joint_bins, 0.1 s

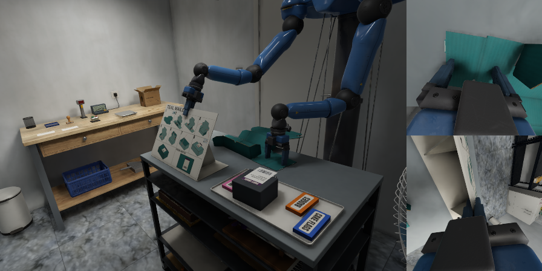R joints -1 44 61 7 -77 -104, 779 -176 240, 48 13 -87, 84 22 50, 7. L joints -17 5 88 -2 -89 23, 467 103 16, 9 1 -100, 10 -99 0, 90. Torso joints 830. Base. Camera 1144 865 500, -37 -87 -33, -90 42 -9

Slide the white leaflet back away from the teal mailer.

128 128 128 128 128 128 104 128 128 128 128 128 128 243 128 128 128 128
